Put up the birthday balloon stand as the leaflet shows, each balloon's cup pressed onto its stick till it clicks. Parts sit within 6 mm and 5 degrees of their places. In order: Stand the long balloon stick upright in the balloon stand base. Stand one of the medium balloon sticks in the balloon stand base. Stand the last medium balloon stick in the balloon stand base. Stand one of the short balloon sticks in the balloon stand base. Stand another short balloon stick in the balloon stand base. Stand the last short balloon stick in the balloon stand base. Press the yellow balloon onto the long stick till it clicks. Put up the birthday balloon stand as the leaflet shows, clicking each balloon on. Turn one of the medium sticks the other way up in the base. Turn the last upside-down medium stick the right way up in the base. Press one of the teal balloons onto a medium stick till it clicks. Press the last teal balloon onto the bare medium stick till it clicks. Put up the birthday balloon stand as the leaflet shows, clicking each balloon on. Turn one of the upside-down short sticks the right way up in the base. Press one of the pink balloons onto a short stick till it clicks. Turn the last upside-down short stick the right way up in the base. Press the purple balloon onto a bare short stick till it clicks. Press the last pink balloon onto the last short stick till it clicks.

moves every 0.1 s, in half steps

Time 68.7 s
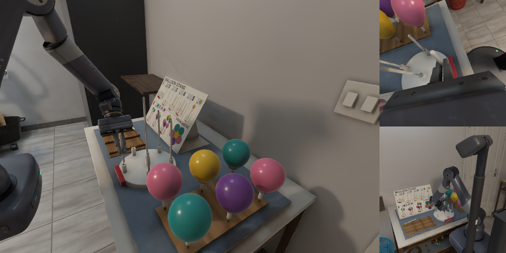C526 R445594384536571440414501449006e400480382

R499510496
R499508496
R501504494
R501502494
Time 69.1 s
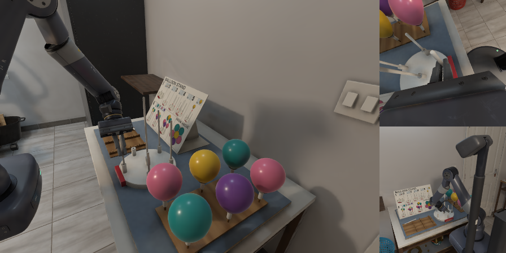C526 R445595384536571440414501449006e401481382

R501504494
R501504494
R501506494
R501510496
R500500498
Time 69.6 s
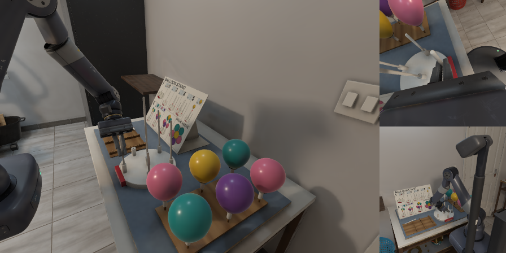C526 R445595383537571440414501449006e401481383

R501500496
R501500496
hold
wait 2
R499496496
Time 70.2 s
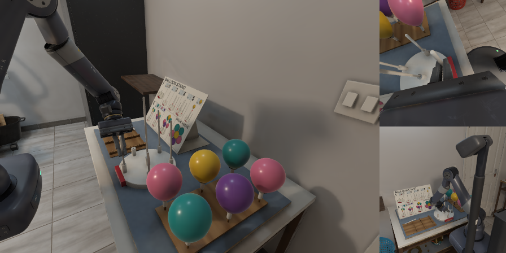C526 R445595383536571439414501449006e401481382

R500492498
R498488502
R495490507
R497494505
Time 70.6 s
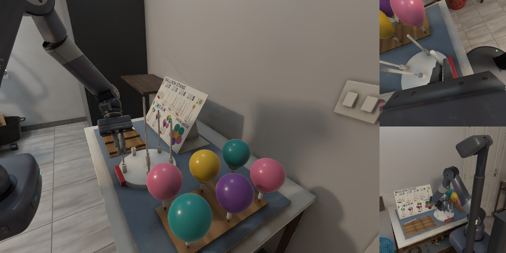C526 R444594384536571440414501449006e400480382

hold
R500498498
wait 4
R499502496
R499506496
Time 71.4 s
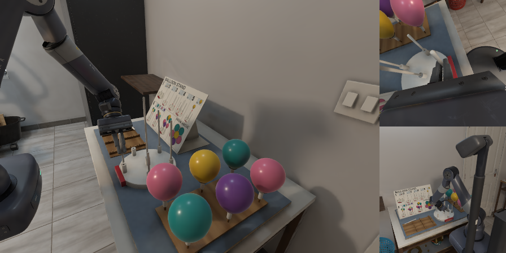C526 R444594384536571440414501449006e400480382

R499508494
R501508494502500500500
R501506496
R501504496
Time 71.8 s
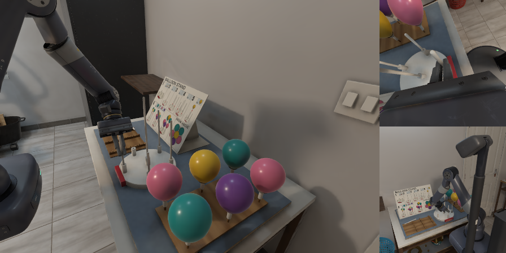C526 R444596384536571440414501449006e400481382

R501502494
R501502494
R501502496
R501506496
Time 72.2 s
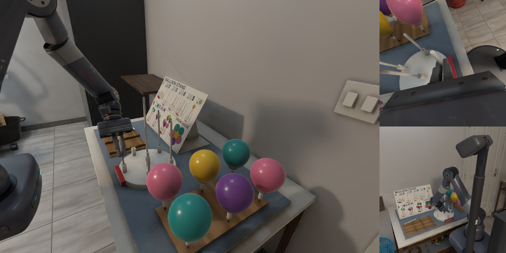C526 R444596383536572440414501449006e401481382

R500508498
R500510498
R500510498
R500510498
